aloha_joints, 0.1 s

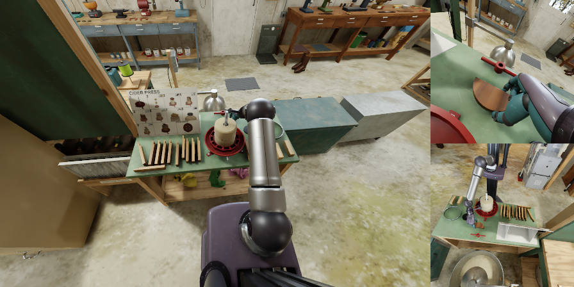R joints 2 69 -8 60 63 27 -55, 762 14 16, -3 25 -97, 100 10 0, 30, tips 15 15 124, 14 76 125, 7 43 70, -10 40 62, -21 39 56. Torso joints 696. Base. Camera 17 151 772, 59 -2 -81, -3 -100 0
[0.042, 1.210, -0.131, 1.052, 1.092, 0.473, -0.961, 0.31, 0.015, 0.015, 0.124, 0.014, 0.076, 0.125, 0.007, 0.043, 0.070, -0.010, 0.040, 0.062, -0.021, 0.039, 0.056, 0.696, 0.000, 0.000, 0.000]

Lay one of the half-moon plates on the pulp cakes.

[0.040, 1.200, -0.137, 1.056, 1.087, 0.479, -0.952, 0.16, 0.017, 0.044, 0.117, 0.018, 0.047, 0.117, 0.007, 0.043, 0.067, -0.010, 0.040, 0.059, -0.021, 0.039, 0.054, 0.696, 0.000, 0.000, 0.001]
